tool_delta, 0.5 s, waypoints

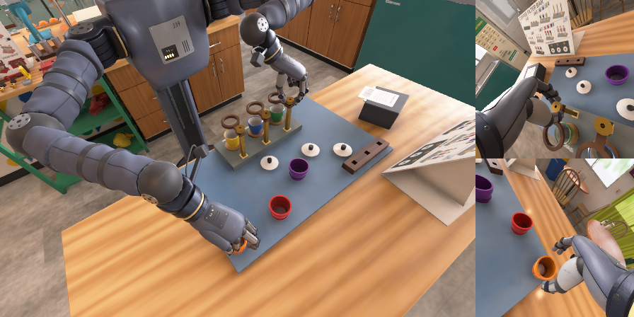R -61 496 175, 0 100 0, 93 0 -37, 71, tips 15 4 124, 24 90 126, 6 90 125, -10 41 66, -21 39 60. L 119 423 560, 0 100 -1, -99 0 17, 20, tips 15 -28 125, 24 -63 126, 7 -64 127, -10 -41 66, -21 -39 59. Base. Camera 589, -8 78 62, 99 10 0

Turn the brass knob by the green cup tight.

R500500500500500500499t500500500i500500500m500500500r500500500l500500500 L499500500499498502483t501487497i499504498m499508496r500500494l501499496 B500500500
